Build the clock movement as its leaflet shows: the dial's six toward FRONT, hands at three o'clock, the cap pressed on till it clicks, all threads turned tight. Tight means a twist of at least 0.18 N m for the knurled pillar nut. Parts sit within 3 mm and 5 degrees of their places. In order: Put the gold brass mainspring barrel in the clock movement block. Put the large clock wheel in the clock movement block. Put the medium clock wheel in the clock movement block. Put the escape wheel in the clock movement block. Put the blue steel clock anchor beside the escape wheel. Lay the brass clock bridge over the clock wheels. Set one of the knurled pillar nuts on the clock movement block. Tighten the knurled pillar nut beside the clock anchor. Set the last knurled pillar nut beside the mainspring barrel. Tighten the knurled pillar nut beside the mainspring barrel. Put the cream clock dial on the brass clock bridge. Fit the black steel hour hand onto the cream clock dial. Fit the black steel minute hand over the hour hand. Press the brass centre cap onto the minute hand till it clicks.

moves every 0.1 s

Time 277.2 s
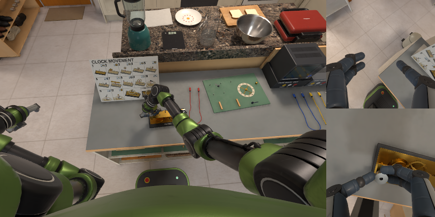C563 R477723352501600499589499545015t500482629i512508629m488519631e531640287 L357642313459584536566500575067t500543645i512459647m488459647e427649248

Rt500494500i500509500m500506500
Rt500493500i500515500
Rt500497501i500516501m500502500
Ri500511501
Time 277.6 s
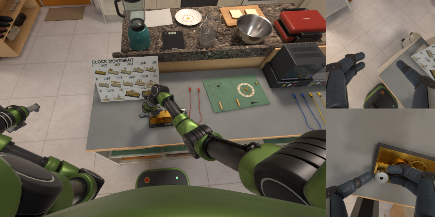C563 R477723351501600499589499545029t500476629i512520629m488523631e531640287 L357642313459584536566500575067t500543645i512459647m488459647e427649249

Ri500503501m500499500
R501499499501492501500i500498501
R502499498501473501500
R502499497501454501500
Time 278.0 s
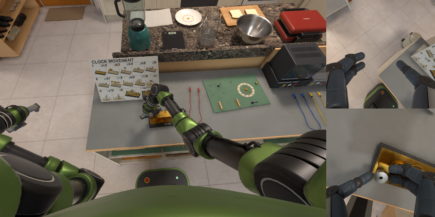C563 R478723351500600501579499561029t500477629i512523631m488523630e530639288 L356642314459584536566500575067t500543645i512459647m488459647e427649249

R502498496500442500500
R502498495500438500500
R502498496500438500500
R502498497500438499500
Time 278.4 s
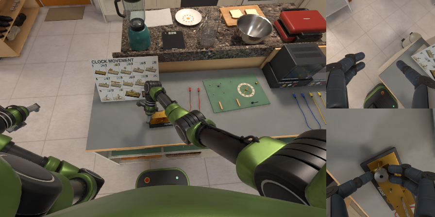C563 R478724350499600502517499599029t500477629i512522631m488523630e522632298 L356642313459584536566500575067t500543645i512459647m488459647e427649248

R502498498500438499500
R502498498500437498500
R502498498500437498500
R501498498500437498500
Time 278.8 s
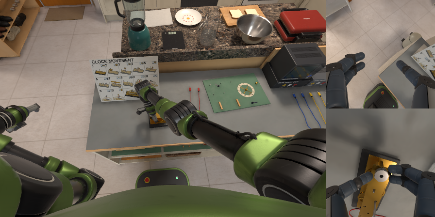C563 R478723350499600501443499582029t500477629i512522631m488523630e513623303 L357642313459584536566500575067t500543645i512459647m488459647e427649248

R501498498500438499500
R502498499500438499500
R502498499501438499500
R502499499501437499500
